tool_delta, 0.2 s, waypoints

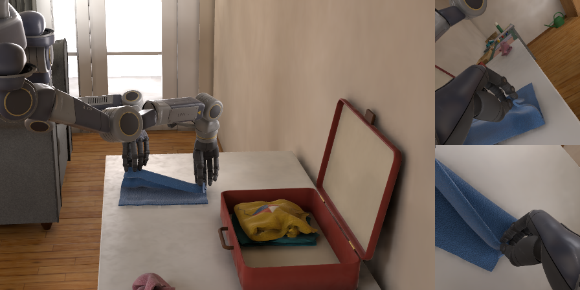R -33 815 1859, 4 89 -45, -8 45 89, 0, tips 17 46 122, 22 58 126, 4 53 124, -12 49 121, -27 51 110. L -244 783 1889, 6 90 -42, -12 43 90, 0, tips 13 -47 121, 27 -53 125, 3 -58 126, -13 -51 122, -27 -52 109. Base. Camera 858, 1 35 94, 100 -2 0

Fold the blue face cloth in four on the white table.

R500500500500500500500t503528483i498477489m501492496r500500500l500500500 L500500501501500500500t506473484i493517492m502513494r500502499l500500500 B500500500
